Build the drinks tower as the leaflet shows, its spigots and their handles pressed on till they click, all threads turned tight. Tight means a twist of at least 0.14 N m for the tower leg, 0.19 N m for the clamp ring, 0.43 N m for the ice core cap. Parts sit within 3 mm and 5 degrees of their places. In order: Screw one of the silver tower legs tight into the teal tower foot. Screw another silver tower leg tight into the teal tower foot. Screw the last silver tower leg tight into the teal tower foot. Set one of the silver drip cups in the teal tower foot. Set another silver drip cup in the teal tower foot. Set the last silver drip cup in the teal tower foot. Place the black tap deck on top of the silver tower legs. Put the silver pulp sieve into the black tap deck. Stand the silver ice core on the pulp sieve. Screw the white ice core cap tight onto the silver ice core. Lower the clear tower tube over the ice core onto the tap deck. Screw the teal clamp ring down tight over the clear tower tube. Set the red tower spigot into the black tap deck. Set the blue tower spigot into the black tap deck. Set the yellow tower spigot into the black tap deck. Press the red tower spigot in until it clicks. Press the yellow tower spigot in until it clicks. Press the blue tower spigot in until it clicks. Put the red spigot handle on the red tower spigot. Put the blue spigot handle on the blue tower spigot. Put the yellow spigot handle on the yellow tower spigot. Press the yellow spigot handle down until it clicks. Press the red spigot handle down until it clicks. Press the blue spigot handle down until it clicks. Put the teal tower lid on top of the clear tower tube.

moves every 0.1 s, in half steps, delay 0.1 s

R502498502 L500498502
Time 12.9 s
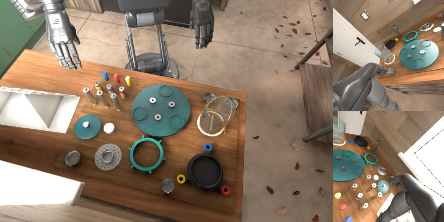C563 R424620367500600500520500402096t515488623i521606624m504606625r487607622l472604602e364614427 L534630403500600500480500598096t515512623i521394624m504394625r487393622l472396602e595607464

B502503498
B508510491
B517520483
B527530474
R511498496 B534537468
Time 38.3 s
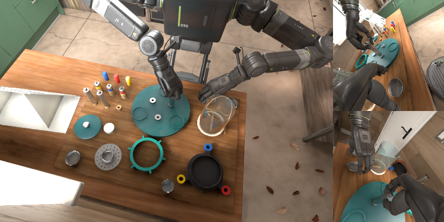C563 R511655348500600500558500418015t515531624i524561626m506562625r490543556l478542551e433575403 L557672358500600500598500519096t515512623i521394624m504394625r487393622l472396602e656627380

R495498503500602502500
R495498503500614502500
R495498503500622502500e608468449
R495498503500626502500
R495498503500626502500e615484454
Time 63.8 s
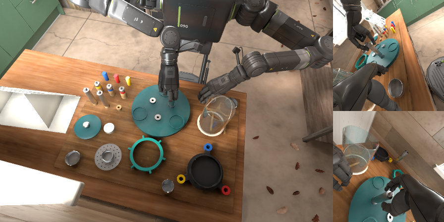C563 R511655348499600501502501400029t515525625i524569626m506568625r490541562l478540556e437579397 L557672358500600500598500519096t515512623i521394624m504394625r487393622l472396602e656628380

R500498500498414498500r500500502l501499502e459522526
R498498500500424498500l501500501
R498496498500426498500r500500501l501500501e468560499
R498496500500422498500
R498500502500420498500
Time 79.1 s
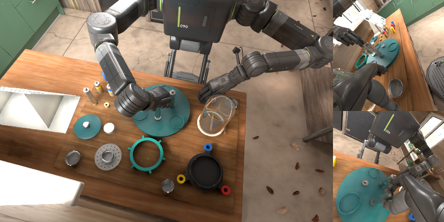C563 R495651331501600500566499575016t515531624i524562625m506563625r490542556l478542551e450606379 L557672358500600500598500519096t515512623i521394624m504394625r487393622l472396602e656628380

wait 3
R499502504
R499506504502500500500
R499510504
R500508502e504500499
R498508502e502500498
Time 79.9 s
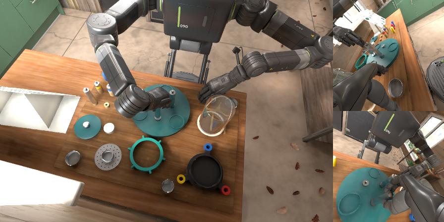C563 R495653331500600501566499575016t515531624i524562625m506563625r490542556l478542551e450606378 L557672358500600500598500519096t515512623i521394624m504394625r487393622l472396602e656628380

R498506502e502502498
R498508502e500506500
R500506502e502504498
hold
R500500502t500513496i498492497r500501499
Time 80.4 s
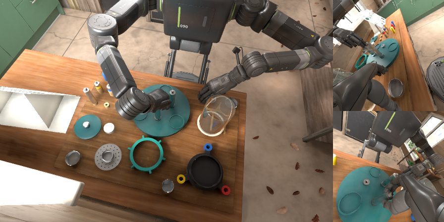C563 R495655331501600501566499575016t515531624i524562625m506563625r490542556l478542551e450607378 L557672358500600500598500519096t515512623i521394624m504394625r487393622l472396602e656628380

hold
hold
R500498502498522500500t501521493i498489496m500490496
R500498502498548502500t502526491i498487496m500488495
R500496502498582502500e426488545
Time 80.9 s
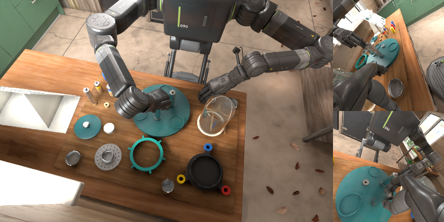C563 R495655331500600501572499569016t515531624i523562625m506562625r490543556l478542551e449607379 L557672358500600500598500519096t515512623i521394624m504394625r487393622l472396602e656628380

R500496502498606502500t502526490i498487495
R498494502498622500500e407472574
R498494502498622498500e420458578
R498494502498616498500
R498496502498610500500
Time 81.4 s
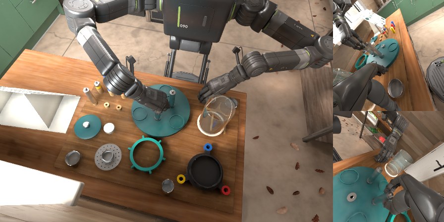C563 R495655331499600500599501487015t514532624i524561625m507563625r490543556l478542551e429602393 L557672358500600500598500519096t515512623i521394624m504394625r487393622l472396602e656628380

R500496500498598500500e493422543
R500494500498586500500
R500496500500578500500e545390522
R500496500500576500500t504525490m499487494
R498496502500572500500e591380511
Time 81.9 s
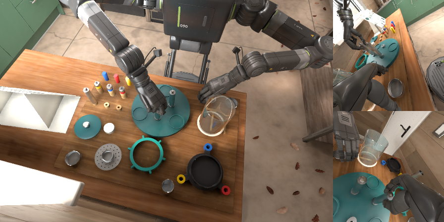C563 R496655331500600500563500423015t514531624i524561625m507563625r490543556l478542551e428583403 L557672358500600500598500519096t515512623i521394624m504394625r487393622l472396602e656628380

R498496502500568500500e584412506
R498496502500566500500e559450500
R498496502500576500500e527492486
R498496502498594500500e513520468
R498496502498608500500e514540450
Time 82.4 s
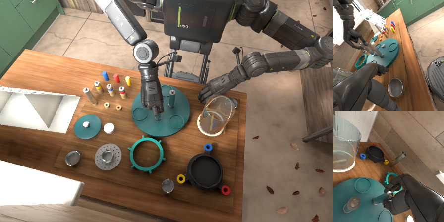C563 R496655331500600501509501400015t515532624i524561625m506562625r490543556l478542551e444565404 L557672358500600500598500519096t515512623i521394624m504394625r487393622l472396602e656628380

R498496502498618500500e533544436
R498494502500622500500
R498494502500624502500e572534435
R498494502500626502500e566552434
R498494502500624500500
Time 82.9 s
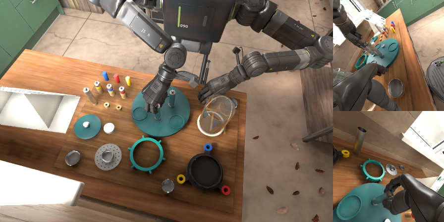C563 R496655331500600500422500437015t515531624i524561625m506562625r490543556l478542551e454573390 L557672358500600500598500519096t515512623i521394624m504394625r487393622l472396602e656628380

R497494504500624500500e571540453
R497494504500622500500e577528462
R499494504500606502500
R499494504500564500500
hold
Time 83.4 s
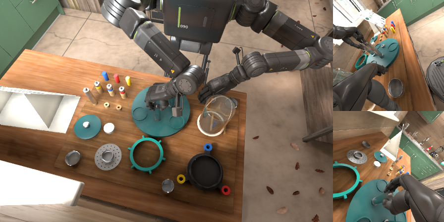C563 R496655331500600500404500528015t515532624i524561625m506562625r490543556l478542551e469583380 L557672358500600500598500519096t515512623i521394624m504394625r487393622l472396602e656628380

hold
R499494504500500500500
hold
hold
R499496504500500500500
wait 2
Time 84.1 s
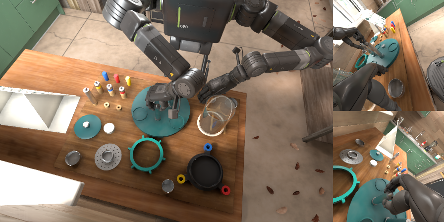C563 R496655331500600500406500533015t515531624i524561625m506562625r490543556l478542551e470585379 L557672358500600500598500519096t515512623i521394624m504394625r487393622l472396602e656628380

hold
Rt504524491m499488495
R499496504500494500500t502512497i499494498m500494498
R499494504500492500500t499500500i500501500m501500500
R499494504500490500500t499499500m500501500
R498496502500486500500t499499500i500501500m500502500
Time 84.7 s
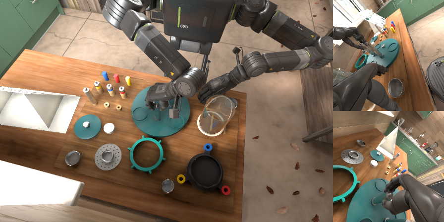C563 R496655331500600500405500530018t515530625i525563625m507564625r490543556l478542551e470585379 L557672358500600500598500519096t515512623i521394624m504394625r487393622l472396602e656628380

R498498502500470500500t500498500i500501500
R498498502500450498500t500497500i500502500m500503500
R497498504500420498500t500496500i500503500m500503500
R497498504500396500500r500499501l500499501e446466534
R497498504500382500500i499502500r500499502e425480536
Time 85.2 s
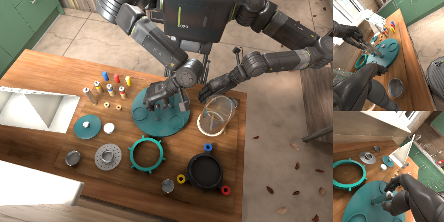C563 R496655331500600501401500489026t515526625i525566625m507567625r490543556l478542551e466582381 L557672358500600500598500519096t515512623i521394624m504394625r487393622l472396602e656628380

R497498504500380500500r500498506l500499504e404500539
R497500504500380498500r500499504l501499503
R497500504498380498500l501499506
R498498502500380498500r500500502e400522556
R498498502500380500500i500501500l500499504
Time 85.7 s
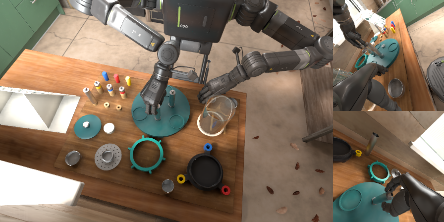C563 R496655331500600500456500410028t515525625i524568625m507568625r490541561l479540556e444581391 L557672358500600500598500519096t515512623i521394624m504394625r487393622l472396602e656628380

R498498502500388500500r500500502l500500502e423530552
R498498502498400498500r500500502
R498498502500408498500r500500502
R498498500500414498500r500500502
R498498500500416498500r500500502
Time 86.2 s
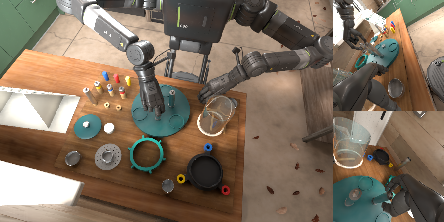C563 R495655332499600500540501409028t515525625i524568625m507568625r490541564l478539559e426589401 L557672358500600500598500519096t515512623i521394624m504394625r487393622l472396602e656628380

R498498500500418498500
R498498502500414500500
R500498502498412500500
R500498502498406500500
R500498500500394500500
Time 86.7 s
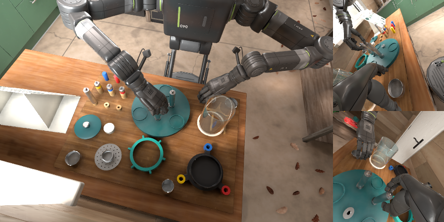C563 R495655331500600500586501449028t515525625i524568625m507568625r490541566l478540559e422602400 L557672358500600500598500519096t515512623i521394624m504394625r487393622l472396602e656628380

R500498500500384500500e562538433
R502498500500378498500
R502498500500378500500e597512425
R502498500500378500500
R502496502500402500500
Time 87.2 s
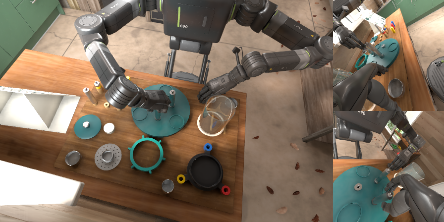C563 R495655331500600500587500549028t515525625i524568625m507568625r490541566l479540559e437611385 L557672358500600500598500519096t515512623i521394624m504394625r487393622l472396602e656628380

R500496502500446500500
R497498504
hold
hold
hold
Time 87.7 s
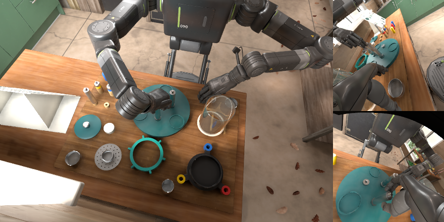C563 R495655331501600501566499575028t515525625i524568625m507568625r490541566l479540559e449612378 L557672358500600500598500519096t515512623i521394624m504394625r487393622l472396602e656628380

hold
R500498500
hold
hold
hold
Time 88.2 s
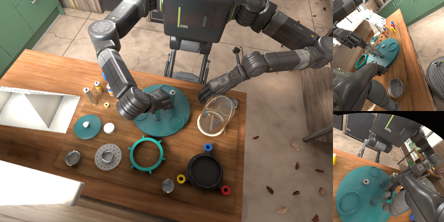C563 R496655331500600500566499575028t515525625i524568625m507568625r490541566l479540559e450612378 L557672358500600500598500519096t515512623i521394624m504394625r487393622l472396602e656628380

R500498502500508502500t500506500i500495500m500495500e495492505
R500498502500522502500t500511500i500490500
R498498502498548500500t500506500i500490500m500495500
R498500502498574500500t500501500i500501500m500494500
R495500503500596500500t501507498i499496499m500498499e414496557
R497500504500610500500t503518495i498491497m499494497r500500498l500500498
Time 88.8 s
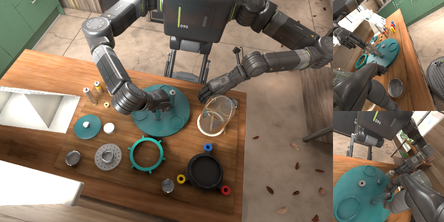C563 R496655331499600500584501554018t514530625i525564626m507562626r490541566l479540559e442611382 L557672358500600500598500519096t515512623i521394624m504394625r487393622l472396602e656628380

R497498504498616498500t504526490i498485495m499490494r500500497e415476573
R499498504498618498500t505528489i497484494m499488494l501500497
R501496504498608498500i497484494r500500497e451446561
R501496504498598500500t507527490m500490496r500500497l501501498
R501496504498592500500l500500498e492424535 Le496500497
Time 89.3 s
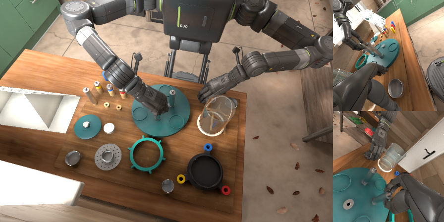C563 R495655331500600500594500465014t512533624i524563626m506560624r490541563l479540556e424605397 L557672358500600500598500519096t515512623i521394624m504394625r487393622l472396602e656628380

R504498503500588500500t508527489r500500497l500500498
R504498503500584500500
R504498503500582500500t509527489r500501497l500501498e524446500
R504498503498584502500e521484485
R506498503500588502500e524512467
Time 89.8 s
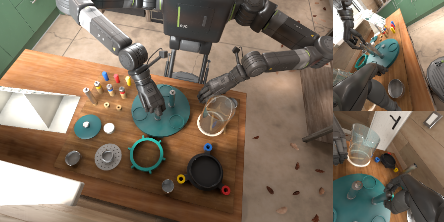C563 R495655331500600501547500412014t512533624i525562625m506560624r490541559l479540553e425589402 L557672358500600500598500519096t515512623i521394624m504394625r487393622l472396602e656628380

R506498501500598502500t509527489i496484494r499501498l500501498
R506498501500610500500
R506496501498616502500e587470439
R506496499498618502500
R507496497500618502500e607478441
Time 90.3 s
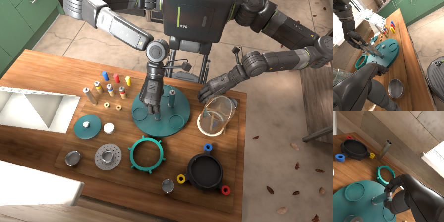C563 R495655332501600501466501406014t512533624i524563625m506560624r490542556l478542551e436587393 L557672358500600500598500519096t515512623i521394624m504394625r487393622l472396602e656628379

R505496497500620502500t510528489r500501500e608484447
R505496497500620502500
R503496494500620502500
R503496494500618502500e575526464
R503496494500614502500e578514472
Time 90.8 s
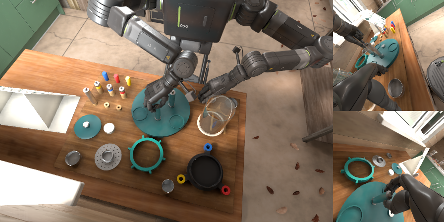C563 R496655332500600500403500476014t512533624i524563625m506560625r490543556l478542551e458586381 L557672358500600500598500519096t515512623i521394624m504394625r487393622l472396602e656628380

R501496496498584502500
R501496496498542500500
Rt511527489i497482494
hold
hold
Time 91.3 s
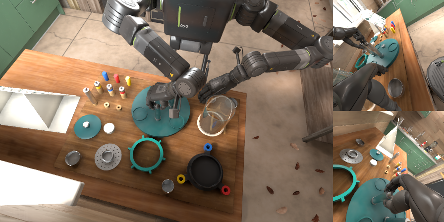C563 R496655332500600501405500532014t513533624i524564626m506561625r490543556l478542551e468589377 L557672358500600500598500519096t515512623i521394624m504394625r487393622l472396602e656628380

R498498502500500500500
hold
R498498500
hold
R498498502
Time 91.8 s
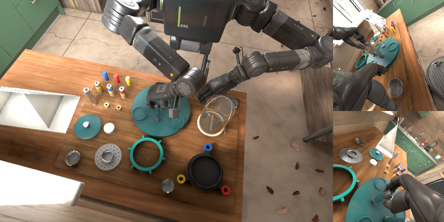C563 R496655332500600501405500533014t515533624i525564626m506560625r490543556l478542551e468589378 L557672358500600500598500519096t515512623i521394624m504394625r487393622l472396602e656628380

hold
hold
Rt507527489i496481493m500492496
Rt506522492i497484495m500493497
R496498497500492502500t502509498i499494499m500497499
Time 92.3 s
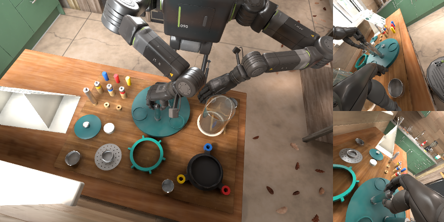C563 R496655332501600500405500533014t516533625i525564626m506559625r490543556l478542551e468588378 L557672358500600500598500519096t515512623i521394624m504394625r487393622l472396602e656628379

R497496493500480502500t500499500i501500500m500501500
R497496493498454500500t500499500i500501500
R497496495498428500500t501499500i500502500m500502500
R496496497500404500500t501498500i500502500m500501500e455468527
R496496499500390500500t501495499i500505499m500504499r500500501l500500501
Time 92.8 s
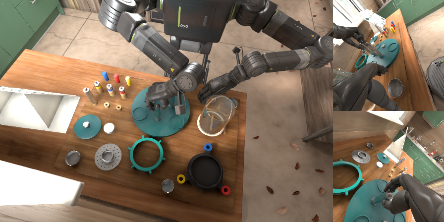C563 R496655331500600500400500507019t515530625i525566626m506563625r490543556l478542551e465586379 L557672358500600500598500519096t515512623i521394624m504394625r487393622l472396602e656628379

R497498504500384500500t500494499i499503499m500506499r500500503l500499504
R499498506500382500500i499501499r500499504l500499503e413486547
R499498504500382500500t500499500m500502501r500498506l501498505
R498496502500382500500t500501500r500498505l500500503e408508554
R498498502500382498500r500500503l500500503
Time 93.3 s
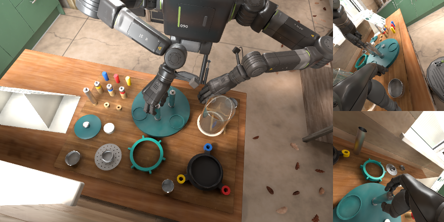C563 R496655331500600500436500423030t515524624i524569625m506569625r490541561l478540555e447582389 L557672358500600500598500519096t515512623i521394624m504394625r487393622l472396602e656628380

R497498504500382498500r500500502l500500502e409530558
R496498501498392498500r500500502e427530551
R496498501498404498500e448518542
R498498500500412498500l501500501
R498498500500416500500r500500501
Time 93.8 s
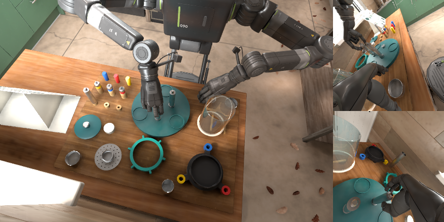C563 R496655331500600500524500403029t515525624i524569625m506568625r490541565l478540558e427587401 L557672358500600500598500519096t515512623i521394624m504394625r487393622l472396602e656628380

R500498500500418500500e472566497
R498500500500416500500l500499501
R498498502500412498500
R498498502498410498500
R500498502498400500500
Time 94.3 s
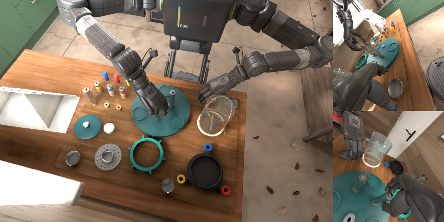C563 R495655331500600501580501440028t515525624i524569625m506568625r490541566l478539560e422601400 L557672358500600500598500519096t515512623i521394624m504394625r487393622l472396602e656628380

R502498500500392500500
R502498500500384500500e568534430
R502498500500380500500
R500498500498378500500e599506427
R502498502500382500500
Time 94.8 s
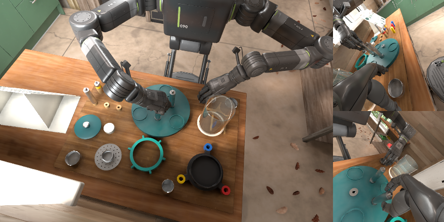C563 R495655331500600500597500525028t515525624i524569625m506568625r490541566l478539560e434611387 L557672358500600500598500519096t515512623i521394624m504394625r487393622l472396602e656628380

R500496502500412500500
R500498502500454502500
hold
R495498503
hold
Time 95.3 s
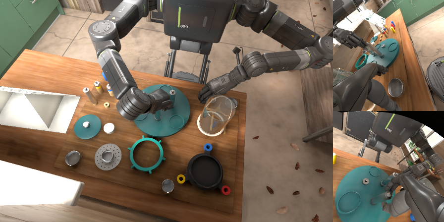C563 R496655331501600500566499575028t515525624i524569625m506568625r490541566l478539560e450612378 L557672358500600500598500519096t515512623i521394624m504394625r487393622l472396602e656628380

R498498502500504500500t500503500i500497500m500496500
R498500502500512500500t500508500i500491500m500490500
R497500504500526500500t500501500i500499500m500499499
R495498505500552502500t500508498i499497499m500497498r500500498l501500498e451496526
R495498503500578502500t501516494i498493497m500494496r500500497
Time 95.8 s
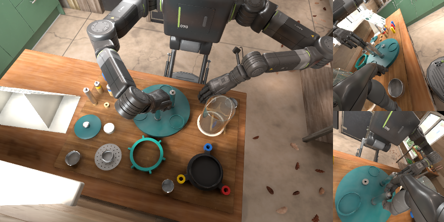C563 R496655331500600500571500570019t515529624i524565626m506563626r490541566l478539560e448612379 L557672358500600500598500519096t515512623i521394624m504394625r487393622l472396602e656628380

R495498503500600500500t502526491i498487496m500487495l501500497e411490560
R497498504498612498500t503522492r500500497
R497498504498620500500r500500497l501500497
R499498504498618500500r500500497e434466568
R499498504498608500500r500500497l500501498e456446558
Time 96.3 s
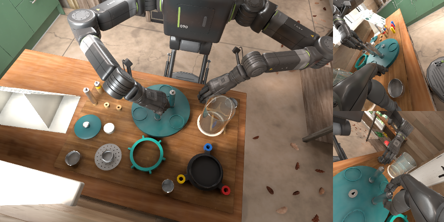C563 R495655331499600500600501498016t515533623i524564625m507563625r490540562l479539556e428610392 L557672358500600500598500519096t515512623i521394624m504394625r487393622l472396602e656628380

R499498504498596498500t504522492m499488495r500500497l500500498e476432545
R500498502498588498500
R500498502500586500500r500501498l500501498
R500498502500584500500
R500498502500586500500e521456497
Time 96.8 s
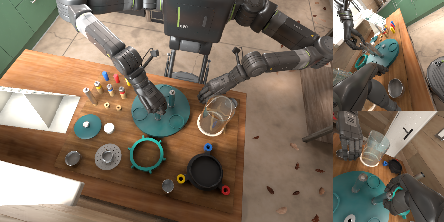C563 R495655331500600500572500431015t515533623i524564625m506562624r490540558l479539553e422595402 L557672358500600500598500519096t515512623i521394624m504394625r487393622l472396602e656628380

R500498502500588500500r499501499l500501499
R500498502500594500500
R500498500500604500500
R500498500498612500500r500501499l500501499
R500498500498618500500e591474440
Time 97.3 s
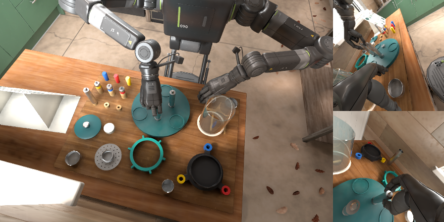C563 R495655332500600501499501400015t516532623i524564625m506562624r490542557l478541551e431586398 L557672358500600500598500519096t515512623i521394624m504394625r487393622l472396602e656628379

R500498500500620500500
R500498498500620500500e600488444
R498498498500620502500
R498498498500620502500
R498498498500620500500e580526456
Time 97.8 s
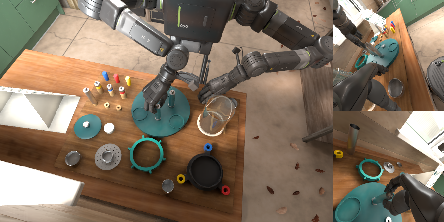C563 R496655332500600500417500445015t515532624i524563625m506561624r490543556l478542551e453582385 L557672358500600500598500519096t515512623i521394624m504394625r487393622l472396602e656628380

R498498498500622498500
R498498500500610498500e559524473
R498498500500572500500
R496498499500532500500
hold
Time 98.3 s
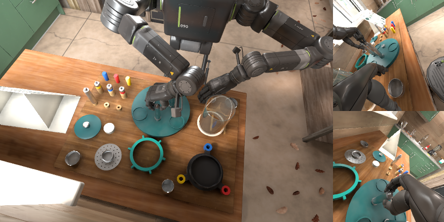C563 R496655331499600500404499529015t514532624i524563625m506562624r490543556l478542551e468588378 L557672358500600500598500519096t515512623i521394624m504394625r487393622l472396602e656627379

hold
R498498502500500500500
hold
hold
hold
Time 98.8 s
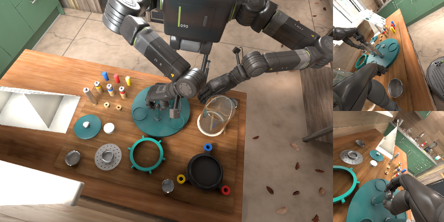C563 R496655331498600500405499532015t514532624i524563625m506561624r490543556l478542551e469588378 L557672358500600500598500519096t515512623i521394624m504394625r487393622l472396602e656628379

hold
R496498501501492496500t503513496i499494499m500494498
R496498499501478496500t500501500i500499500m500499500
R496498499501452496500t500499500i500501500m500501500
R496498499500426498500t500499500i500502500m500502500
R498498502500404498500t500499500i500503500m500502500e451470528
R497498504500390498500t500499500i500503500m500503500
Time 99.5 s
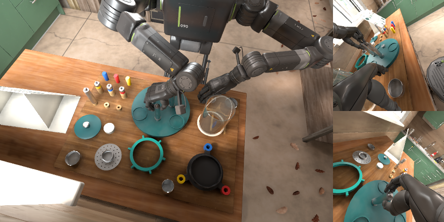C563 R496655331500600500400500505020t514529624i524564625m506563625r490543556l478542551e464586379 L557672358500600500598500519096t515512623i521394624m504394625r487393622l472396602e656627379

R497500506502384500500t499499499
R497498506500382500500i500500499e413488547
R499498504500382498500i500499500
R499498504500382498500e403508557
R500500502500382498500
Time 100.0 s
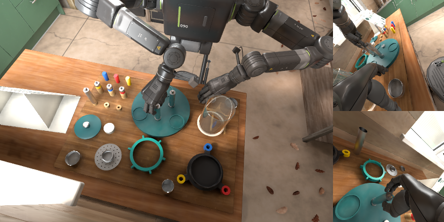C563 R495655331500600500438500422024t514527623i524566625m506566625r490543556l478542551e446582389 L557672358500600500598500519096t515512623i521394624m504394625r487393622l472396602e656627380

R498498502500384498500t501499501i500501500m500501500r500498503l500499501e414530557
R498498502500392498500i500502500m500502500r500498506l501498505e431528549
R498498502500404498500t501499501r500499505l501497505e451520539
R498498500498412498500r500500503l501498505
R498498500498416498500r500500502l500499504
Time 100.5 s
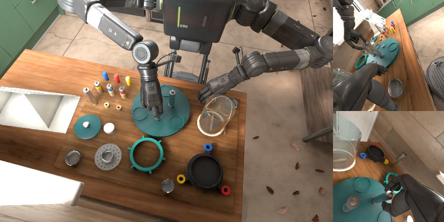C563 R495655331499600501525501403027t515526624i524567625m506568625r490541561l479540555e427587401 L557672358500600500598500519096t515512623i521394624m504394625r487393622l472396602e656628380

R498498500500418498500r500500502l500501503e469566501
R498498500500416498500r500500502l500500502
R498498502500412498500r500500502
R500498502498408500500r500500502
R502498502500400500500
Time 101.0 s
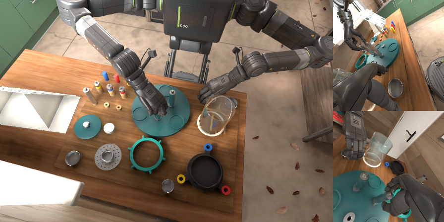C563 R495655331500600501581500442027t515526624i524568625m506568625r490541564l478539559e422601400 L557672358500600500598500519096t515512623i521394624m504394625r487393622l472396602e656628380

R502498500500390500500r500500501
R502498500500382500500e570530430
R500498500498380500500
R502496500498380500500
R502498502500384500500e606502434
